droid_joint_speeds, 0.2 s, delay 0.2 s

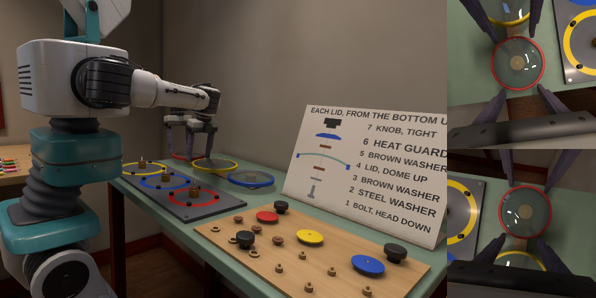R joints 83 -7 -83 47 86 -83 -33, 549 92 33, 0 17 -98, 100 -6 -1, 85. L joints 82 40 -81 73 92 -87 -62, 559 242 32, -2 -17 -99, -100 6 0, 85. Torso joints 362. Base. Camera -190 -850 308, 67 71 -19, 73 -68 4

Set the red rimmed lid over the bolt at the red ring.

[0.00, -0.08, 0.01, -0.11, -0.01, 0.00, -0.03, 0.34, -0.01, -0.03, 0.00, 0.02, -0.01, 0.00, 0.04, 0.34, 0.000, 0.000, 0.000, 0.00]
